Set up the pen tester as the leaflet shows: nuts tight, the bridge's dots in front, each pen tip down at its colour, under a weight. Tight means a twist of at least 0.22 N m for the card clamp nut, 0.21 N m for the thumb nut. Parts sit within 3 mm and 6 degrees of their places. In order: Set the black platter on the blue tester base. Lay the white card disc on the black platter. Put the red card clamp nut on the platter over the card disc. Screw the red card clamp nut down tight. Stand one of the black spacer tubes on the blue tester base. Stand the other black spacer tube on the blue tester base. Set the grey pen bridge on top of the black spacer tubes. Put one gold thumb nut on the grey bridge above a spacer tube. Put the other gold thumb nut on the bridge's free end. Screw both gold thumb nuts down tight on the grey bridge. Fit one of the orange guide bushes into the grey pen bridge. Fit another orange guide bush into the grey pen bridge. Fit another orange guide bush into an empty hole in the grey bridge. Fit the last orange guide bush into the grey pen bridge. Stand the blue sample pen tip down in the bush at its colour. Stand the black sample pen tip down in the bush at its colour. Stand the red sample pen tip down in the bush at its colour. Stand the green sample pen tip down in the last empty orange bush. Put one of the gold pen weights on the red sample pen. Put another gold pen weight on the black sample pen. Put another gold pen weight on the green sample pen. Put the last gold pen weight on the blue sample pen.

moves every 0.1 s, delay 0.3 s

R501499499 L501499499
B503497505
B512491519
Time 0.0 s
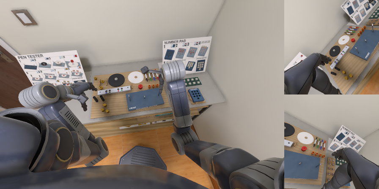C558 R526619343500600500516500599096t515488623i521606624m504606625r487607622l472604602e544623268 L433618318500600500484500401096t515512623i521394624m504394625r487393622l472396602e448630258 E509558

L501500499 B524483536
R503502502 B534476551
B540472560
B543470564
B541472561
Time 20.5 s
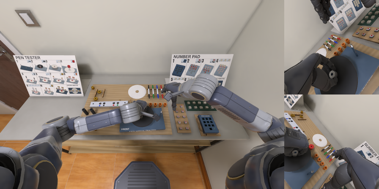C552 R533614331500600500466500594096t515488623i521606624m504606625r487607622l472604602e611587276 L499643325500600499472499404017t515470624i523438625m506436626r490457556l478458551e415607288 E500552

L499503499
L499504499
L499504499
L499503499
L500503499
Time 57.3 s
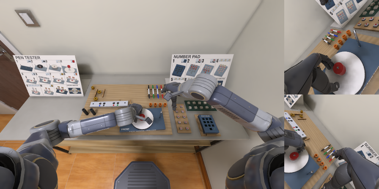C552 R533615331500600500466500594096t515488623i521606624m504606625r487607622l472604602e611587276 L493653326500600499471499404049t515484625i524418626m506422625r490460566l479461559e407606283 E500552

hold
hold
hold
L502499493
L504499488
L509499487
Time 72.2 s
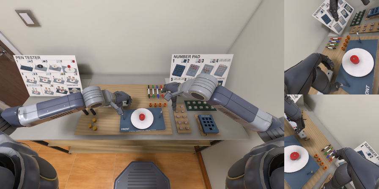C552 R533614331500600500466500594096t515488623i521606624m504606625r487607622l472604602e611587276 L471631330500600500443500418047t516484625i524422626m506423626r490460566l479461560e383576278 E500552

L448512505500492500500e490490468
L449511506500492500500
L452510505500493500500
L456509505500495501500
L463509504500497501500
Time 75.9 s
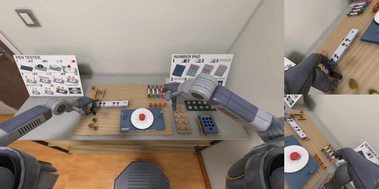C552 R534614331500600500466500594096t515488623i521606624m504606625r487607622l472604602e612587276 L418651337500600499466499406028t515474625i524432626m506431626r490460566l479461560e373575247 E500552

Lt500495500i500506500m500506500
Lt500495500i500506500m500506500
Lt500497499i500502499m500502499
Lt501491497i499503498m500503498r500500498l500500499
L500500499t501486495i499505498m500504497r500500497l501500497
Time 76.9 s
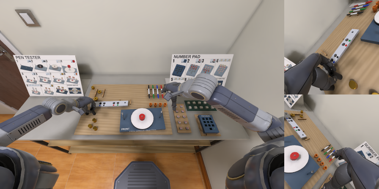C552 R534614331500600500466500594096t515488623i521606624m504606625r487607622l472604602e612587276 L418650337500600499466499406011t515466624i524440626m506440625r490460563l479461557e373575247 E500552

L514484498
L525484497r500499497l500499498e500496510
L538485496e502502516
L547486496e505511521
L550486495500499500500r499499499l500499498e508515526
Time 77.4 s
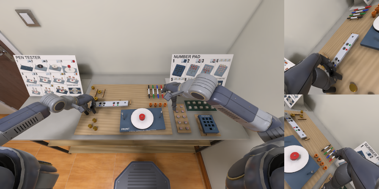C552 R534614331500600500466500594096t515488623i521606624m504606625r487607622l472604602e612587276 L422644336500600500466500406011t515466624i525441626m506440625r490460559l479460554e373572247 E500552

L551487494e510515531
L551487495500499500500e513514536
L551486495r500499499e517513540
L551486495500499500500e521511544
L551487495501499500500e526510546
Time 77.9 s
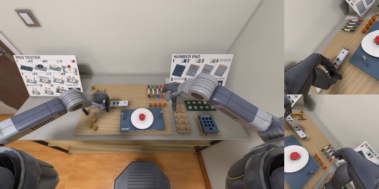C552 R534614331500600500466500594096t515488623i521606624m504606625r487607622l472604602e612587276 L447636334500600499467499406011t515466624i525441626m506440625r490458557l478459551e376577259 E500552

L551487495501499500500e531508547
L551487494500499500500e537505547
L551488494500499500500e542504545
L551488494500499500500e546501542
L551488494500499500500e549498539
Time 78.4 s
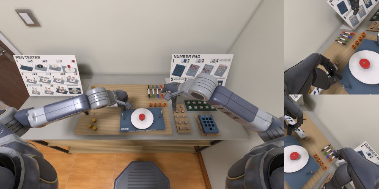C552 R534614331500600500466500594096t515488623i521606624m504606625r487607622l472604602e611587276 L475629332500600500469500405011t515466624i525441626m506440625r490458556l478458551e389583282 E500552

L551488495e551496534
L551488495500499500500e553495529
L548489494e551492523
L545490494
L539491495501500499500
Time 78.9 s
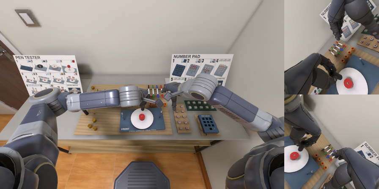C552 R533614331500600500466500594096t515488623i521606624m504606625r487607622l472604602e611587276 L503623329499600499471499404011t515466624i525441626m506440625r490458556l478458551e414583305 E500552

L531493496
L523496497
L515501498
L508502498
hold
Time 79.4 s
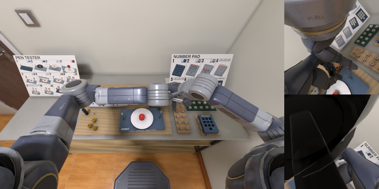C552 R533614331500600500466500594096t515488623i521606624m504606625r487607622l472604602e611587276 L524618327500600500472500404011t515466624i525441626m506440625r490458556l478458551e438580313 E500552

L500500499
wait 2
L499501499
L499503499e499497501
L499505499501501500500t502488496i498508497r500499500
Ri501500500 L498506499
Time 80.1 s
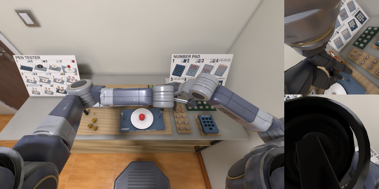C552 R534614331499600500467500594096t515488623i521606624m504606625r487607622l472604602e611587275 L528619327501600500472501404011t515466624i525441626m506440625r490458556l478458551e442580313 E500552

L498506499
L498505499
L498505499
Ri499500500 L499505499
L499505499
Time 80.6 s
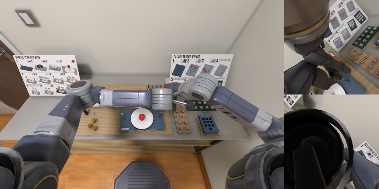C552 R533614331500600500466500594096t515488623i522606624m504606625r487607622l472604602e611587276 L527622327501600501471502404011t516467624i524442625m506441625r490457556l478458551e441581313 E500552

L499505499
L499505499
L499505499
L499503499
hold
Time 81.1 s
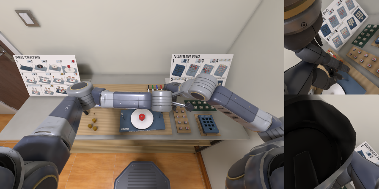C552 R533614331500600500466500594096t515488623i521606624m504606625r487607622l472604602e611587276 L527625327501600501471501404011t516467624i524442625m506441625r490457556l478458551e441583312 E500552

hold
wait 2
L498500498
hold
hold
L499499499
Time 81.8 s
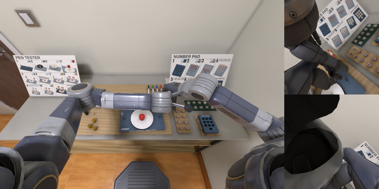C552 R533614331500600500466500594096t515488623i521606624m504606625r487607622l472604602e611587276 L527627327501600501471501404011t516467624i524442625m506441625r490457556l478458551e441583312 E500552

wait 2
L499508499
L499518499
L499524499e498509496
L499527499e498509496
L499528499e498511495
L499526498e499511495
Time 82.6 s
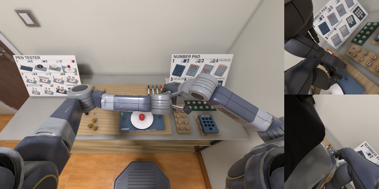C552 R533614331500600500466500594096t515488623i521606624m504606625r487607622l472604602e611587276 L527631327501600501471501404011t516467624i524442625m506441625r490457556l478458551e440586311 E500552

L499520498
L499513498
L499506498
hold
hold
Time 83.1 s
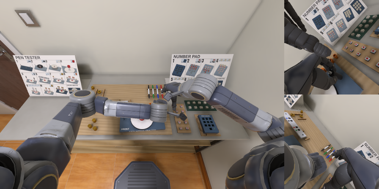C552 R533614331500600500466500594096t515488623i521606624m504606625r487607622l472604602e611587276 L527644327501600501471501404010t516466624i524441625m506440625r490457556l478458551e440591309 E500552

Lt500494499i499504499m500503499
Lt500501500i500501500m500501500
Lt500502500i500499500m500499500
L499501499t500503500i500497500m500497500
Lt500503500i500496500m500496500
Lt500507500i500491500m500492500r500501502l500501501
Lt500508500i499490500m500491500r500500504l500502505
Li499493500r500502505l500501504
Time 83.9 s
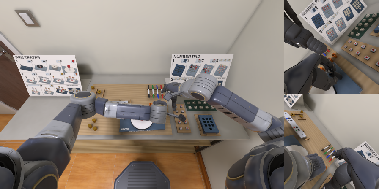C552 R533614331500600500466500594096t515488623i521606624m504606625r487607622l472604602e611587276 L527646326501600501471501404015t516469624i525439626m506438626r490457556l478458551e440592308 E500552

Lm500498500r500501503
Lr500500502l501501504
Li500501500r500500502l501501504
L499499499l501501504
L499498499r500500502
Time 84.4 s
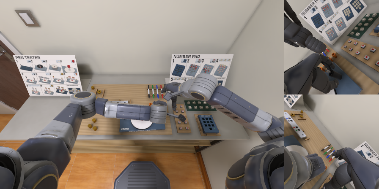C552 R533614331500600500466500594096t515488623i521606624m504606625r487607622l472604602e611587276 L527646326501600501471501404034t515477624i524428626m506428626r490459561l478460555e440592308 E500552

L499497499r500500502l500500501
L499491499
L498481499r500501501
L490473500r500501501
L476471501e478486503
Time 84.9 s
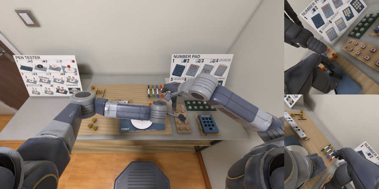C552 R533614331500600500466500594096t515488623i521606624m504606625r487607622l472604602e611587276 L527646327501600501471501404034t515478624i524429626m506429626r490459564l479461560e440592308 E500552

L462476502e463487499
L451487503e451492491
L445495503
L444497504500501501500
L445497504e445493472
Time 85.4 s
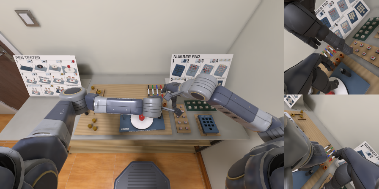C552 R533615331500600500466500594096t515488623i521606624m504606625r487607622l472604602e611587276 L517634327501600502471502404034t515478624i524429626m506429626r490460566l479461560e430586309 E500552

L445497503499501501500e447488468
L445497503e450488463
L445497504499501500500e454487458
L445499504500502500500e458484454
L445502503e465483453
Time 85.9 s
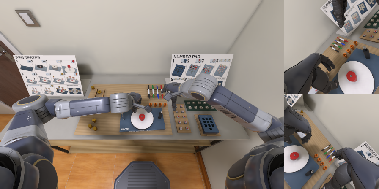C552 R533615331500600500466500594096t515488623i521606624m504606625r487607622l472604602e611587276 L488632330501600501470501405034t515478624i524429626m506429626r490460566l479461560e401583295 E500552

L445505503499501501500
L446508504
L446509504
L446509503500501500500e486481462
L446509503e491477471
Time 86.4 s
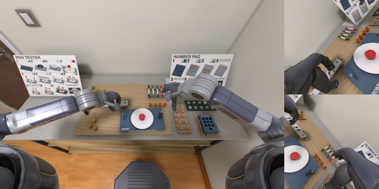C552 R534614331500600500466500594096t515488623i521606624m504606625r487607622l472604602e612587276 L458632332500600500468500405034t515478624i524429626m506429626r490460566l479461560e379575271 E500552

L446509504500501501500
L448509504
L451508503
L457507503
L465507502
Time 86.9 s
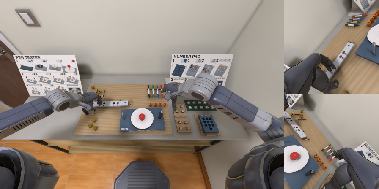C552 R534614331500600500466500594096t515488623i521606624m504606625r487607622l472604602e612587276 L429637335500600500466500406034t515478624i524429626m506429626r490460566l479461560e372565251 E500552

L475506501e500503495
L483506500
L491505499
L497502499
hold
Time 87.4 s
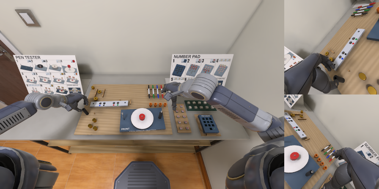C552 R534614331500600500466500594096t515488623i521606624m504606625r487607622l472604602e612587276 L407642337500600500466500406034t515478624i524429626m506429626r490460566l479461560e372564244 E500552

hold
hold
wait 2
L502499499
hold
L502499500
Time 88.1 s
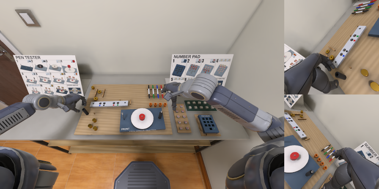C552 R534614331500600500466500594096t515488623i521606624m504606625r487607622l472604602e612587276 L404643337499600500466499406034t515478624i524429626m506429626r490460566l479461560e372565243 E500552

hold
hold
L502509498
L503517498
L502518498500501499500
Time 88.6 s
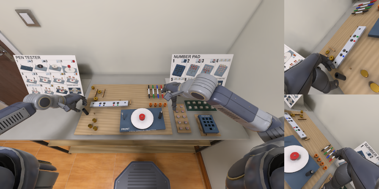C552 R534614331500600500466500594096t515488623i521606624m504606625r487607622l472604602e612587276 L405643337499600500466499406034t515478624i524429626m506429626r490460566l479461560e372565244 E500552

L501514498
L500508499
hold
hold
hold
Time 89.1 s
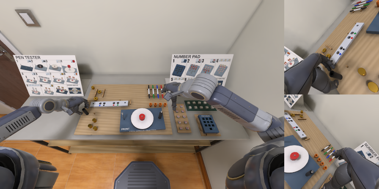C552 R534614331500600500466500594096t515488623i521606624m504606625r487607622l472604602e612587276 L406651337500600499465500406034t515478624i524429626m506429626r490460566l479461560e372570244 E500552

hold
hold
L500499499
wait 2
L500499499t500495500i500507500m500506500
hold
Lt500495500i500507500m500506500
Lt499496500i500507499m500506499
Lt499496500i500507500m500506500
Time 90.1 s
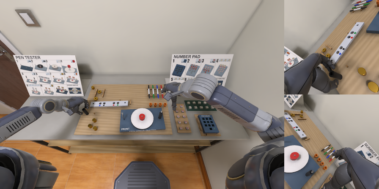C552 R534614331500600500466500594096t515488623i521606624m504606625r487607622l472604602e612587276 L405651337500600500465500406028t516475624i524433626m506432626r490460566l479461560e372570244 E500552

Lt500496500i500506500m500505500
Lt500496500i500506500m500505500
Lt500498499i500503499m500501499
Lt501493498i499504498m500503498r500500499l500499499
Lt501487496i498505497m500504497r500500497l501500497
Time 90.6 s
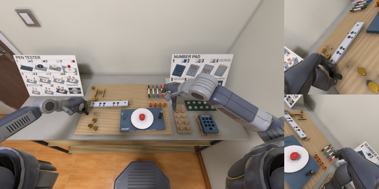C552 R534614331500600500466500594096t515488623i521606624m504606625r487607622l472604602e612587276 L405651337500600500465500406014t515470625i524442626m506440626r490460566l479461560e372570244 E500552

L500498499t502486496i498506498m500505498l501500497
L500495499r500500497l501500497
L501492499i499507498m499506498r500500497l501500497e499493502
L501488499i499508497r500500497
L506485498t501488497r500500497l500500498
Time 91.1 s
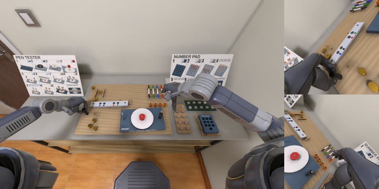C552 R534614331500600500466500594096t515488623i521606624m504606625r487607622l472604602e612587276 L405651337500600499465500406011t515468624i524443626m507441625r490460563l479461557e372570244 E500552

L514482496
L526480494500499500500m500505498r500499498l500499498
L538480492
L546480490500499500500
L549479489r499499498l500499499
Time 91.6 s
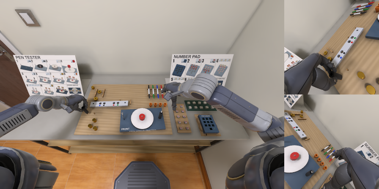C552 R534614331500600500466500594096t515488623i521606624m504606625r487607622l472604602e612587276 L409643336500600500465500406011t515468624i524444625m506442625r491460559l479461553e372565244 E500552

L550479489500498500500
L550480489e503507523
L550480489500498500500r500498499l500499499e505508530
L550480489500498500500e509510537
L549480489500498500500e511506542
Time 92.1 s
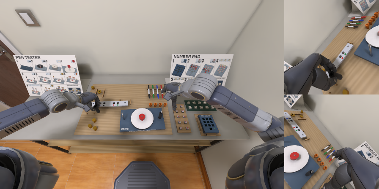C552 R534614331500600500466500594096t515488623i521606624m504606625r487607622l472604602e612587276 L435632331500600500468500405011t515468624i524444625m506442625r490458556l479459552e372563250 E500552

L546481490e515504545
L540484491500499500500e518503543
L533488492e518501537
L525493493e515501528
L516498495e511503518
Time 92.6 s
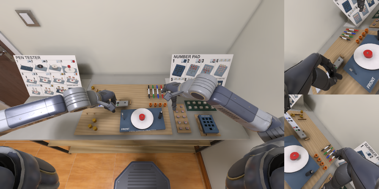C552 R534614331500600500466500594096t515488623i521606624m504606625r487607622l472604602e611587276 L460622325500600500470500404011t515468624i524444625m506442625r490457556l478458551e377567270 E500552

L509501497e507504510
Le503501504
hold
L500500499
hold
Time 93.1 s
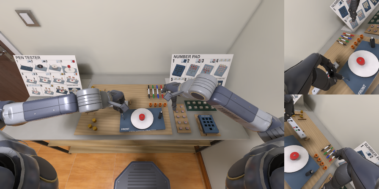C552 R533614331500600500466500594096t515488623i521606624m504606625r487607622l472604602e611587276 L470620323500600500471500404011t515468624i524444625m506442625r490457556l478458551e384568283 E500552

hold
hold
L500500499
hold
Lt502487496
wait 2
L500501499
L501503499499500501500
L502505500498500502500
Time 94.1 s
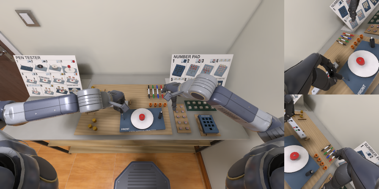C552 R533615331500600500466500594096t515488623i521606624m504606625r487607622l472604602e611587276 L470620323500600500471500404010t515468624i524444625m506442625r490457556l478458551e385568283 E500552

L502505501498500502500
L501505500
L500505499
L499504499
L499504499
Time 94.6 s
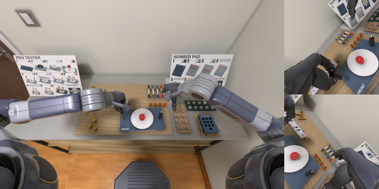C552 R533615331500600500466500594096t515488623i521606624m504606625r487607622l472604602e611587276 L471622324497600498471497404010t515468624i525444625m506442625r490457556l478458551e386569285 E500552

L500505499
L500505499
L500505499
L500504499
hold
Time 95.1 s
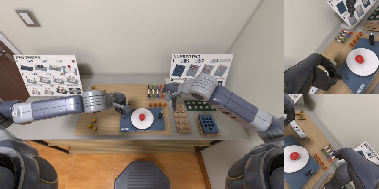C552 R534615331500600500466500594096t515488623i521606624m504606625r487607622l472604602e611587276 L471625324497600498471497404010t515468624i525444625m506442625r490457556l478458551e386570285 E500552

hold
hold
L500508498e501503500
L500518498e503507500
L500525499
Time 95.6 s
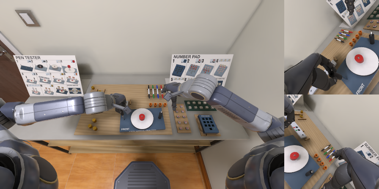C552 R533615331500600500466500594096t515488623i521606624m504606625r487607622l472604602e611587276 L471627324497600498471497404010t515468624i525444625m506442625r490457556l478458551e386572285 E500552

L500528499
L500528498
L500526498e504514497
L501520498e504510499
L501513498e502507499
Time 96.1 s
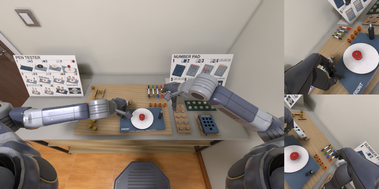C552 R534614331500600500466500594096t515488623i521606624m504606625r487607622l472604602e611587276 L471638324497600498471497404010t515468624i525444625m506441625r490457556l478458551e387577283 E500552

L500506498e502504499
Le501501500
Lt504488496i497508497
hold
Lt503491498i498506498m500505498
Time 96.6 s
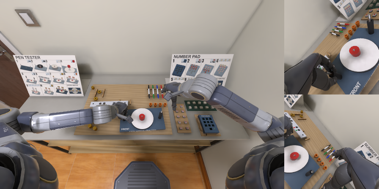C552 R534614331500600500466500594096t515488623i521606624m504606625r487607622l472604602e612587276 L471646323497600498471497404010t514468624i525444625m506441625r490457556l478458551e388582282 E500552

Lt500497499i500502499m500502499
Lt499501500i501500500m500499500
Lt500502500i501498500m500498500
Lt500503500i500497500m500497500
L500500499t500504500i500496500m500496500
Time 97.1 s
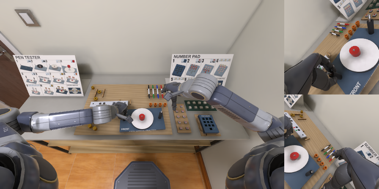C552 R534614331500600500466500594096t515488623i521606624m504606625r487607622l472604602e611587276 L471646323497600498471497404012t514468624i524442626m506440625r490457556l478458551e388581282 E500552

Lt500511500i500486500m500487500r500502504l500502504
Lt501518501i500480500m500480500l500501503
Lt501513501i499483500m500485500r500502507l501502506
Lt501507500r500500504
Lr500500504l500500503
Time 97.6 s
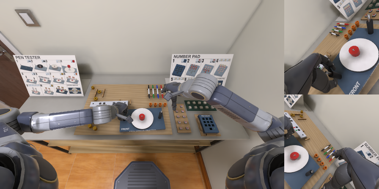C552 R533614331500600500466500594096t515488623i521606624m504606625r487607622l472604602e611587276 L471646323497600497471497404032t514477624i525432626m506430626r490458558l478460553e388581282 E500552

Ll500500502
Lr500500502l500500502
hold
Lr500501501
L500498499r500501501
L500495499
L500487499501499500500
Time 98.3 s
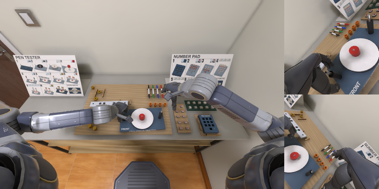C552 R533614331500600500466500594096t515488623i521606624m504606625r487607622l472604602e611587276 L471646323497600498471497404054t515487624i524419626m506418626r490459565l478461559e388581282 E500552

L498480501501498500500
L490479509501496499500
L480483519501494498500
L472497526502492497500e489492485
L468511531503490497500e491500484
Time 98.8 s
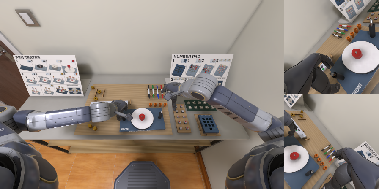C552 R533614331500600500466500594096t515488623i521606624m504606625r487607622l472604602e611587276 L470640324498600499473498404054t515488624i524419626m506418626r490460566l478461559e387580282 E500552

L466517532503489497500
L467518531502489497500
L469516529502491497500
L473514526503493498500
L477512521502495499500e500503498
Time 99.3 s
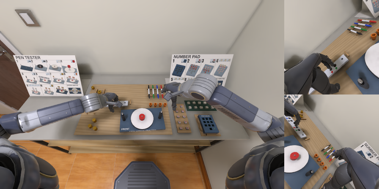C552 R534614331500600500466500594096t515488623i521606624m504606625r487607622l472604602e612587276 L454643340503600502490502401054t515488624i524419626m506418626r490460566l478461559e382578275 E500552

L482510516501497499500e501500502
L489509511
L494507506
L497504502
hold
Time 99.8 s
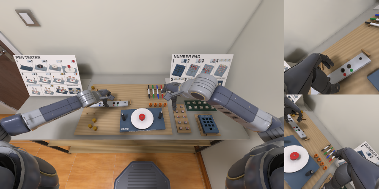C552 R534614331500600500466500594096t515488623i521606624m504606625r487607622l472604602e612587276 L441650353506600505500505400054t515488624i524419626m506418626r490460566l478461559e382580272 E500552

L500499499
hold
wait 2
L502508500501500501500
L502517500502500501500
L502518500
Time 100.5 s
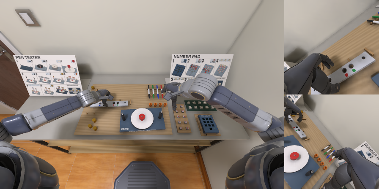C552 R534614331500600500466500594096t515488623i521606624m504606625r487607622l472604602e612587276 L440652354506600505500505400054t515488624i524419626m506418626r490460566l478461559e382581272 E500552

L500514499
L500507499
hold
hold
hold
